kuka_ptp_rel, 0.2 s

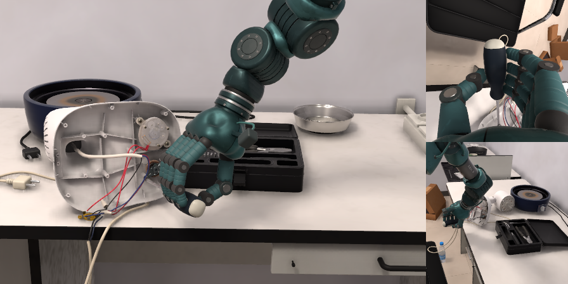R joints -30 43 106 -40 29 -60, 382 435 89, -33 45 -83, -26 80 54, 24, tips 0 -23 145, 35 18 146, 12 20 146, -12 18 146, -35 16 146. Camera -571 403 510, 94 -1 -33, 0 -100 2

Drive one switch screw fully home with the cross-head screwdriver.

PTP_REL {A1 -3.85, A2 -1.28, A3 -2.05, A4 6.83, A5 4.93, A6 1.33}
GRIP(9.2)
